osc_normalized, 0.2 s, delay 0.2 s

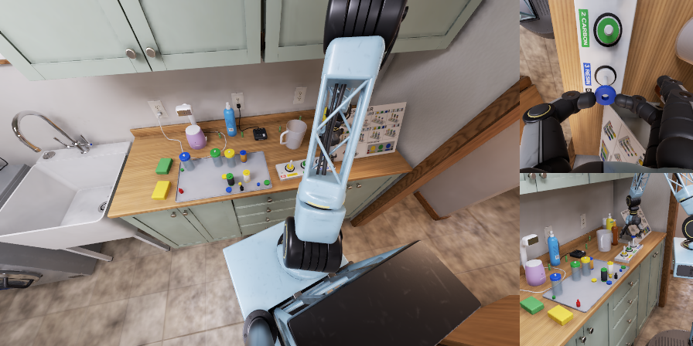R 455 -426 1014, -2 -10 -99, 98 -19 0, 29, tips 0 -29 158, 30 94 177, 0 23 160, -30 99 175. Camera 6 173 1732, 53 -24 -81, -41 -91 0

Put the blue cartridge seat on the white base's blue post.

[0.002, 0.005, -0.092, 0.000, 0.000, 0.000, 0.81, 0.000, 0.000, 0.000, 0.000, 0.000, 0.000, 0.000, 0.000, 0.000, 0.000, 0.000, 0.000]
